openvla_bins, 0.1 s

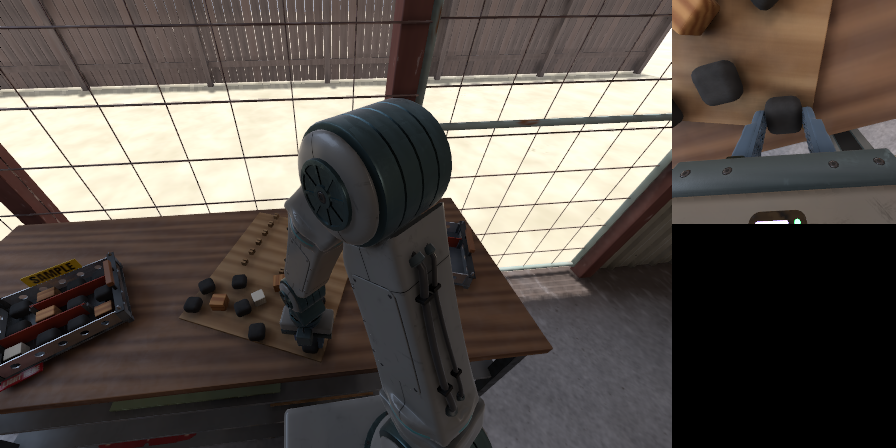R -62 286 671, 0 74 68, 99 7 -8, 40. Base. Camera 1565, 0 -74 -68

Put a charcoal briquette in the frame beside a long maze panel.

130 120 122 128 128 128 84 128 128 128
